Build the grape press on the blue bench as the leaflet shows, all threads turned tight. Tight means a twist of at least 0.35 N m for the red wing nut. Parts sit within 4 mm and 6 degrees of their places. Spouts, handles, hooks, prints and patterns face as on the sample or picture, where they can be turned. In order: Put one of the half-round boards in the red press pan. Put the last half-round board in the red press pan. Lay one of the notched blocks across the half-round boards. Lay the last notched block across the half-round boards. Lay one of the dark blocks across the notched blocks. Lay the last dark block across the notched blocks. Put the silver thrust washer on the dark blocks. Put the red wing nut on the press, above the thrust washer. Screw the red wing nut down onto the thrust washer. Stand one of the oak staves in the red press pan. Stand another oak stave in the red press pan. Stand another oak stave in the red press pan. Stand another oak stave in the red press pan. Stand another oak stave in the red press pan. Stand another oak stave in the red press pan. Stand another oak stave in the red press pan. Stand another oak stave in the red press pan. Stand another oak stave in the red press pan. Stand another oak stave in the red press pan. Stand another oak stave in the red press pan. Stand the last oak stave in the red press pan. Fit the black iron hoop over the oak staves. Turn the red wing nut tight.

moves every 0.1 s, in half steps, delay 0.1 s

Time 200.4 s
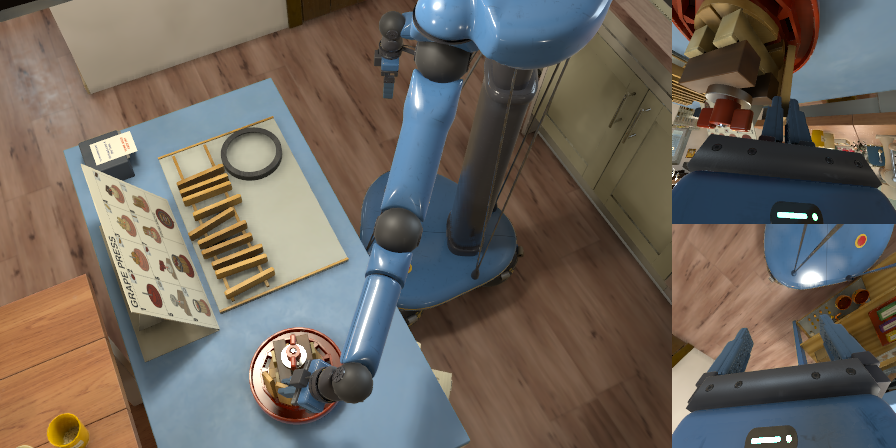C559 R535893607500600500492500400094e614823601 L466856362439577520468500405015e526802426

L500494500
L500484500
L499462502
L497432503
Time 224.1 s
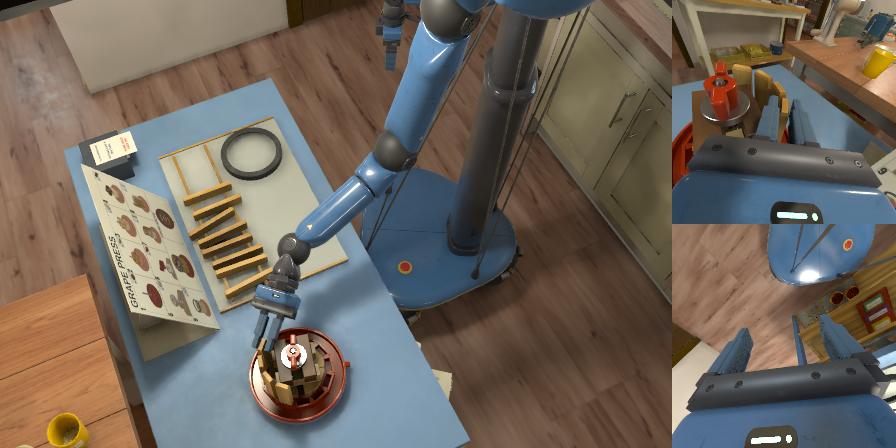C559 R535863607500600500492500400094e614793601 L452854383469526408405500532020e529808482

L500492500
L502480501
L502456501
L501436511500500500504
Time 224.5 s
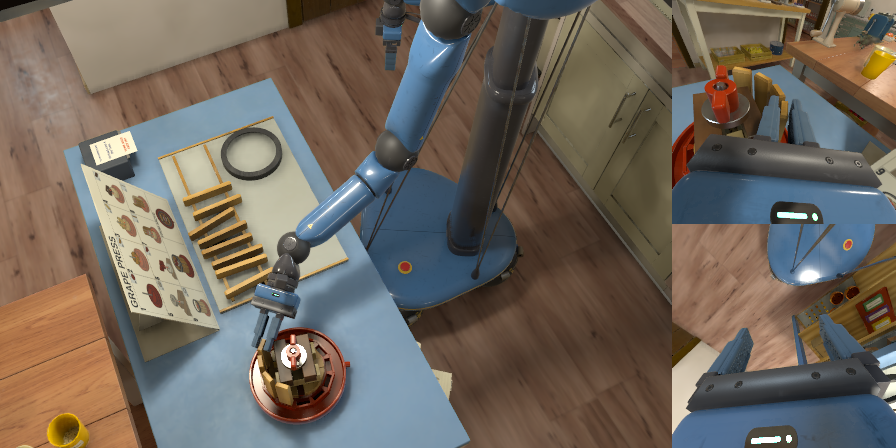C559 R535863607500600500492500400094e614793601 L452852383469526408405500532017e530808482

L496440549
L489460590
L482492615501502498500
L477520624503506497500
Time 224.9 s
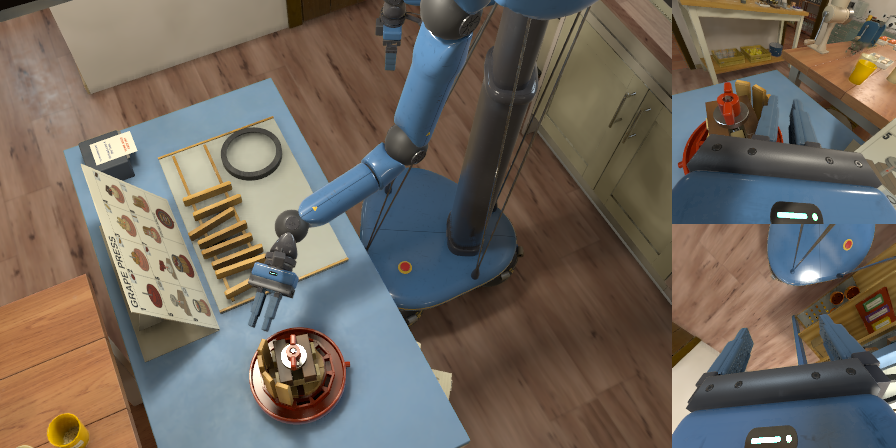C559 R535863607500600500492500400094e614793601 L451841394469526409405500532021e536810489

L474536624505510494500
L472542623509514492500
L471544625511520491500
L471544627511522491500
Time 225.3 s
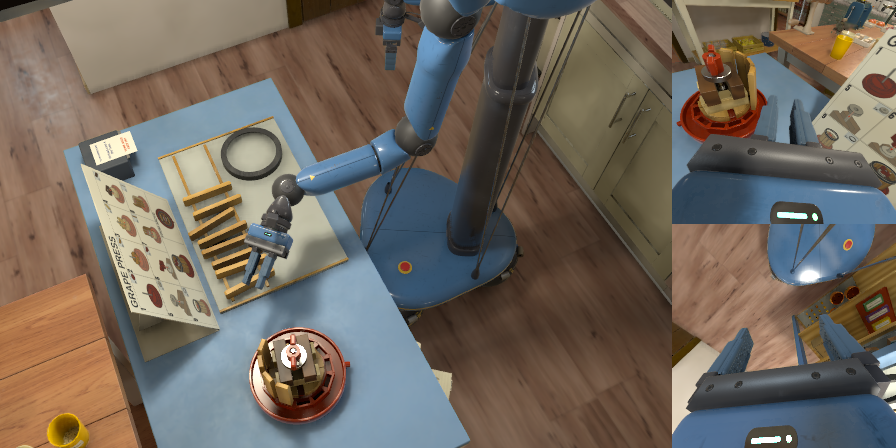C559 R535863607500600500492500400094e614793601 L446847421464532412408502539021e542811495

L470542626513524490500
L467544626513526490500
L466542628512528489500
L467542626513530488500
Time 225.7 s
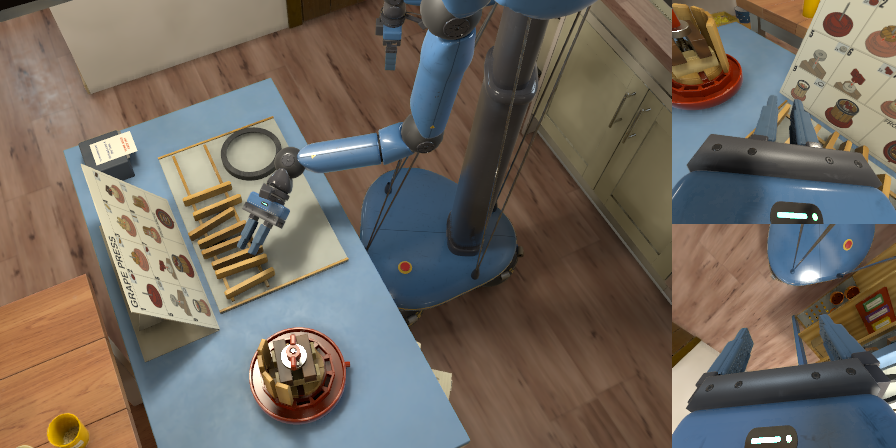C559 R535863607500600500492500400094e614793601 L440856448452542423416505555021e545812497

L464542627515532489500
L463542628515534489500
L462538630515536489500
L462536630515538489500
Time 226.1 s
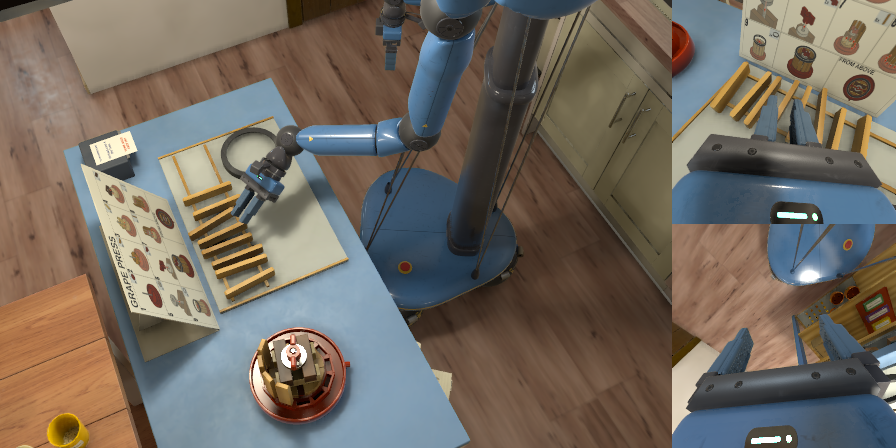C559 R535863607500600500492500400094e614793601 L432865476440553440432506573021e543812499

L461530618514536493500
L465526601512532495500
L470518576509526495500
L475508552505516497500
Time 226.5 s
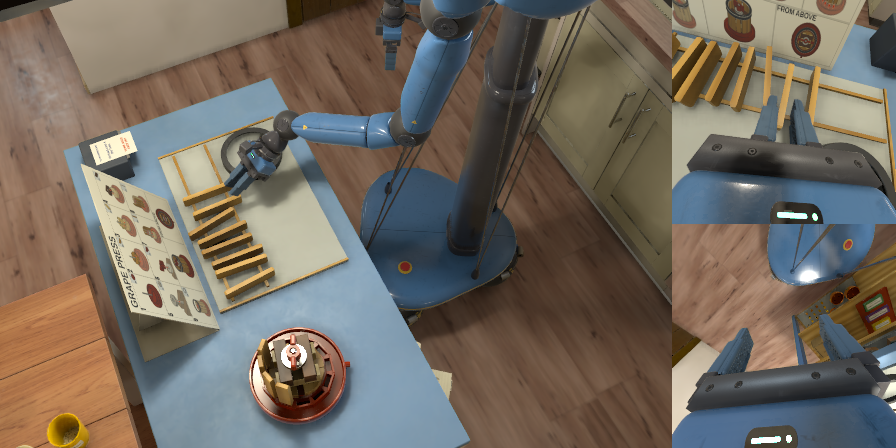C559 R535863607500600500492500400094e614793601 L425872502431562462453502588021e538811501

L479502532504508498500
L485500518
L489498509
L495498503
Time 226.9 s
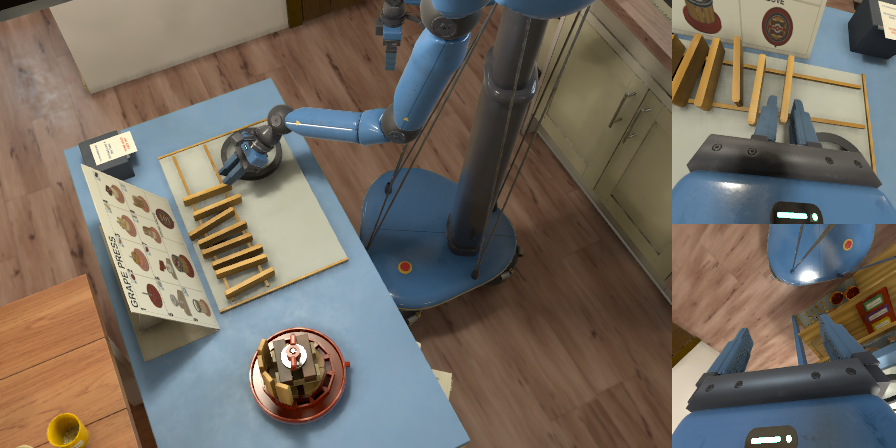C559 R535863607500600500492500400094e614793601 L420873510430564469460500592021e533810503

hold
hold
L500500500
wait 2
L500506500502500501500
